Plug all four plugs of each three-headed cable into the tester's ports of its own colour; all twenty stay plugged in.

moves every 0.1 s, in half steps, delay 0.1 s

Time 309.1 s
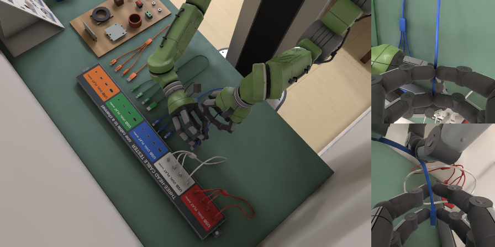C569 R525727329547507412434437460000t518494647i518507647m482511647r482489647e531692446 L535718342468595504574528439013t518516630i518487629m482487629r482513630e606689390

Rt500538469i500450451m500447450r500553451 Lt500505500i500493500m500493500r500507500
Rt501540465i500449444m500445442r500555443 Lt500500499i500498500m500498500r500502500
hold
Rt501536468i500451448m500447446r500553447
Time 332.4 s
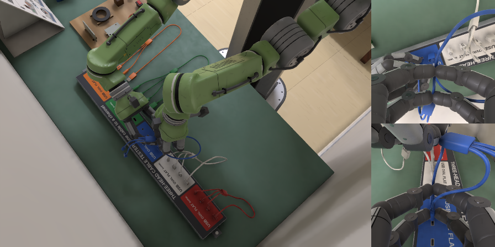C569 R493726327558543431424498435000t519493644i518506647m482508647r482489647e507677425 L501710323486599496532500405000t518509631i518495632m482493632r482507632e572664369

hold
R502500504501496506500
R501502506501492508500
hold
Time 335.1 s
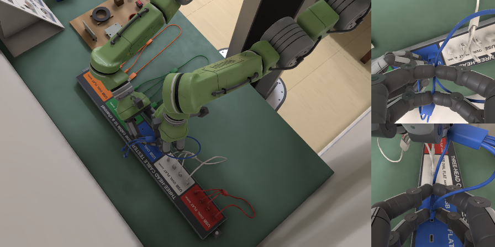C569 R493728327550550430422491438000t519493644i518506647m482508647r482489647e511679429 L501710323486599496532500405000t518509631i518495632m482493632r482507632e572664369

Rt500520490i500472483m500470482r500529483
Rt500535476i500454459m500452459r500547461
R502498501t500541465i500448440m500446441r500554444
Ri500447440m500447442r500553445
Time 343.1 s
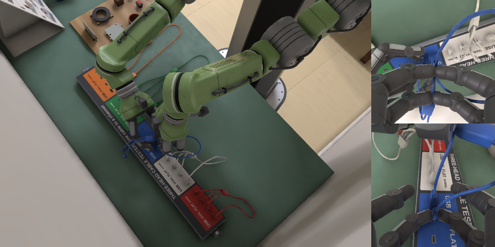C569 R494729327549551429422489438044t519471644i518530647m482510646r482493643e512679429 L501710323486599495532500405000t518508631i518495632m482493632r482507632e572664369

R507508500
R507510500
hold
hold
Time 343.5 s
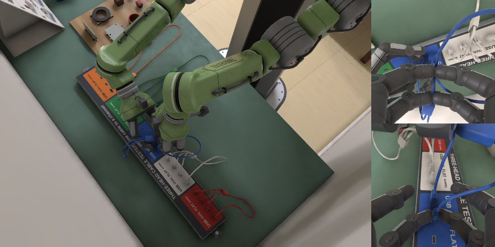C569 R494730327549551429422489438044t519471644i518530647m482511646r482493643e512680429 L501710323486599495532500405000t518508631i518495632m482493632r482507632e572664369

hold
R503502502
R499498504
R499498502
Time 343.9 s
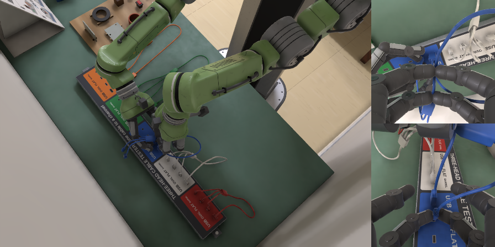C569 R494730327549551429422490438044t519471644i518530647m482511646r482493643e512679429 L501710323486599495532500405000t518508631i518495632m482493632r482507632e572664369

hold
R502498501
hold
R502498501
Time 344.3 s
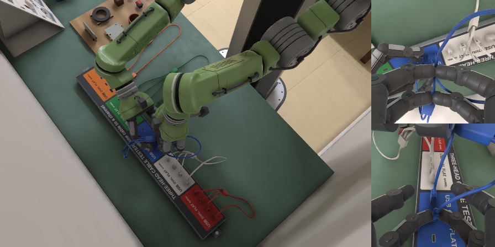C569 R494730327550551430422490438044t519471644i518530647m482511646r482493643e511679429 L501710323486599495532500405000t518508631i518495632m482493632r482507632e572664369

hold
R502496501
R502494501
R500494503
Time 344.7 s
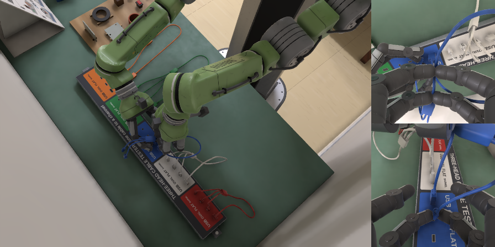C569 R493729327550551430422490438044t519471644i518530647m482511646r482493643e512679429 L501710323486599496532500405000t518508631i518495632m482493632r482507632e572664369

R499496504
hold
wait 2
R504498501
hold
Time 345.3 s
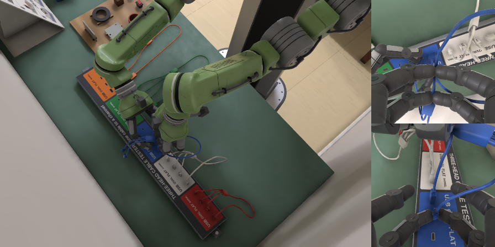C569 R493729328550551430422490438044t519471644i518530647m482511646r482493643e512679429 L501710323486599495532500405000t518508631i518495632m482493632r482507632e572664369

R504500501
hold
hold
R502500501
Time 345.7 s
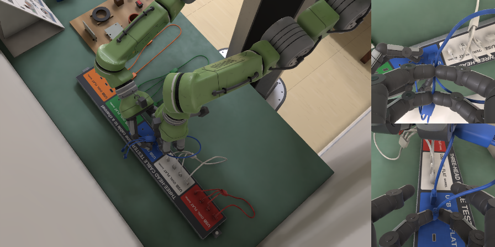C569 R493729328550551430422490438044t519471644i518530647m482511646r482493643e512679429 L501710323486599495532500405000t518508631i518495632m482493632r482507632e572664369

hold
R502500501
hold
hold
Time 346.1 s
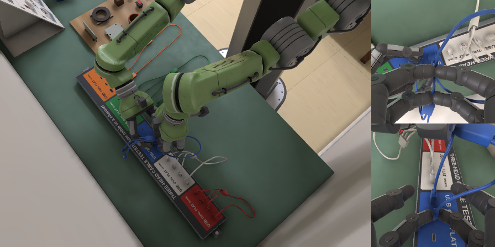C569 R493729328550551430422490438044t519471644i518530647m482511646r482493643e512679429 L501710323486599495532500405000t518508631i518495632m482493632r482507632e572664369

hold
R503502500
hold
R504504501
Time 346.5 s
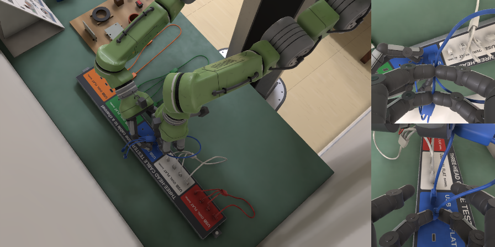C569 R493729327550551430422490438044t519471644i518530647m482511646r482493643e512679429 L501710323486599495532500405000t518508631i518495632m482493632r482507632e572664369

R503504502
R503506502
hold
R504506501
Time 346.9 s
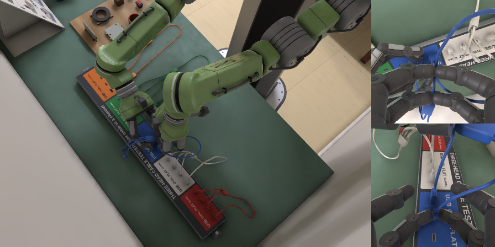C569 R494730328549551429422490438044t519471644i518530647m482511646r482493643e512679429 L501710323486599495532500405000t518508631i518495632m482493632r482507632e572664369

hold
hold
hold
hold
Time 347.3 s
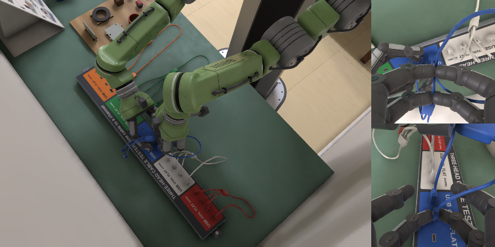C569 R494730327549551429422489438044t519471644i518530647m482511646r482493643e512680429 L501710323486599495532500405000t518508631i518495632m482493632r482507632e572664369

hold
R504504501
hold
R506504499
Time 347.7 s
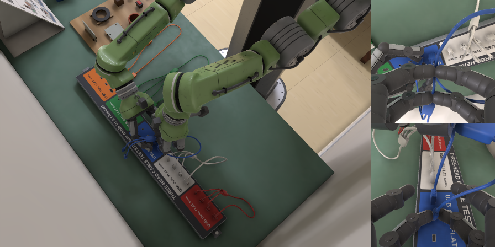C569 R494730327549551429422490438044t519471644i518530647m482511646r482493643e512679429 L501710323486599495532500405000t518508631i518495632m482493632r482507632e572664369

hold
hold
hold
Rt500514502i500483499
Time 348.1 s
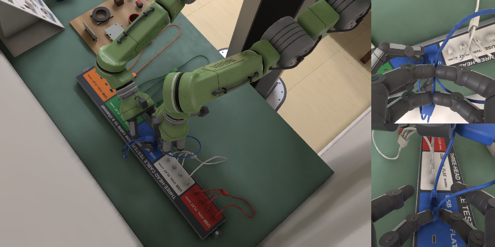C569 R494730327549551429422490438044t519471644i518530647m482511646r482493643e512679429 L501710323486599495532500405000t518508631i518495632m482493632r482507632e572664369

Rt500518502
Rt500516502i500483499
hold
Ri500496500
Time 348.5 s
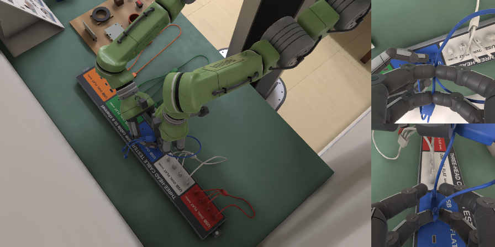C569 R494730327549551429422490438009t519488646i518513647m482511646r482493643e512679429 L501710323486599495532500405000t518508631i518495632m482493632r482507632e572664369

hold
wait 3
Rt500505500i500495500m500502501r500493504
hold
Rt500505500i500494500
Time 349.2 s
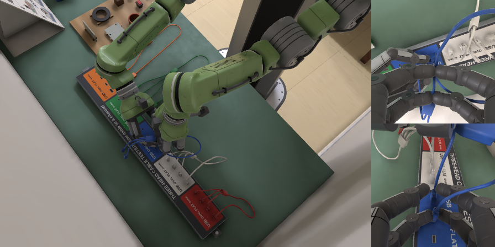C569 R494730327549551429422490438003t519491647i518510647m482512646r482491644e512680429 L501710323486599495532500405000t518508631i518495632m482493632r482507632e572664369

R503498502t500505500i500494500
Rt500505500i500494499
Rt500506500i500493499r500499500
Rt500507497i500488495m500491497r500509497
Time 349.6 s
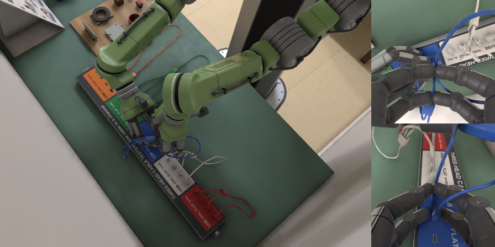C569 R494730327550551429422490438000t519495648i518508648m482514647r482487647e512680429 L501710323486599495532500405000t518508631i518495632m482493632r482507632e572664369

Rt500521487i500467480m500470484r500530484
Rt500535472i500450456m500452463r500547464
Rt500542461i500444436m500447446r500551449
hold
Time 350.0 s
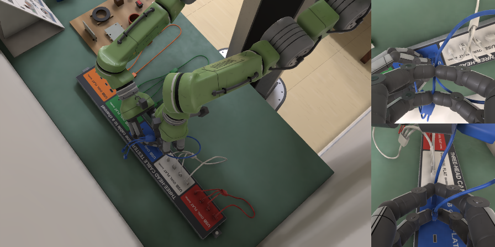C569 R494730327550551429422490438000t519498646i518507648m482509645r482493644e512680429 L501710323486599496532500405000t518508631i518495632m482493632r482507632e572664369

Rt499539464
Ri500443436m500447447
Rt499537466r500549451
hold
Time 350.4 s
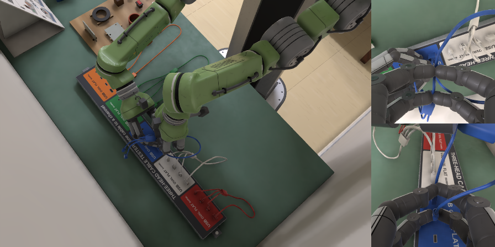C569 R494730327550551429422490438000t518501644i518508648m482510645r482494644e512680429 L501710323486599495532500405000t518508631i518495632m482493632r482507632e572664369

hold
R503500500
hold
R504500498
R504502498
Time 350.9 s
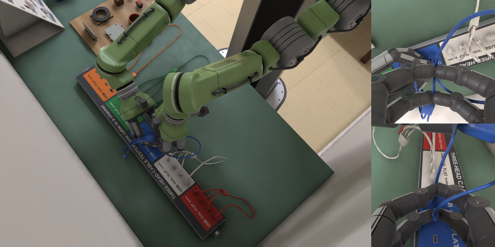C569 R494730327550551429422490438000t518501644i518508648m482510645r482494644e512680429 L501710323486599495532500405000t518508631i518495632m482493632r482507632e572664369

hold
R504504501
hold
hold
R506506499
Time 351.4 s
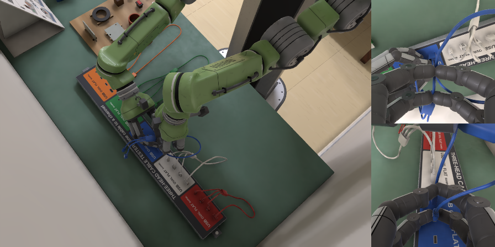C569 R494731327550551429422490438000t518501644i518508648m482510645r482494644e512680429 L501710323486599495532500405000t518508631i518495632m482493632r482507632e572664369

R506508499
R506510499
R506512499
hold
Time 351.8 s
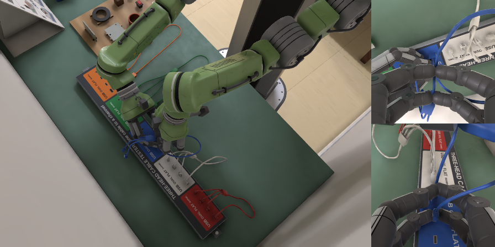C569 R494731327549550429422489438000t518501644i518508648m482510645r482494644e512680428 L501710323486599495532500405000t518508631i518495632m482493632r482507632e572664369

hold
hold
R508510499
hold
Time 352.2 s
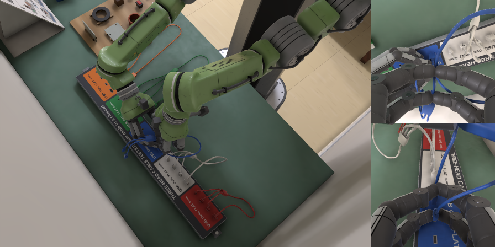C569 R494731327549550429422489438000t518501644i518508648m482510645r482494644e512680428 L501710323486599495532500405000t518508631i518495632m482493632r482507632e572664369

R508510496
R511510495
hold
hold
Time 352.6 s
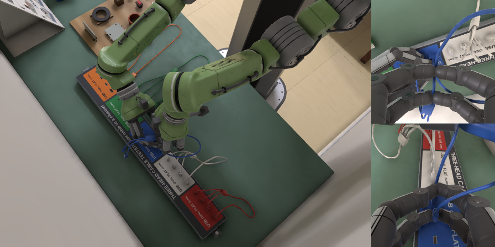C569 R494731327549551429422489438000t518501644i518508648m482510645r482495643e512680428 L501710323486599495532500405000t518508631i518495632m482493632r482507632e572664369

R509512494t500537467
hold
Rm500447448
hold
